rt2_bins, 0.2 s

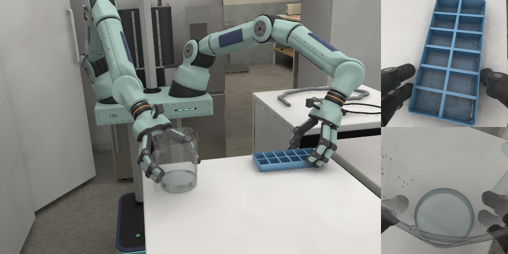R 822 26 81, 66 41 -63, 52 -85 0, 102, tips 0 -63 176, 15 62 178, -15 60 178. L 727 433 30, 16 -55 -82, -98 -20 -6, 91, tips 0 61 177, 15 -51 178, -15 -55 178. Camera 1741 -42 516, -94 11 -34, 14 99 -5

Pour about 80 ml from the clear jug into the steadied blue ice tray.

0 127 126 117 128 128 128 110 128 128 128 128 128 128 128 128 128 128 128 128 128 128 128 108 128 128 128 128 128 128 128 128 128
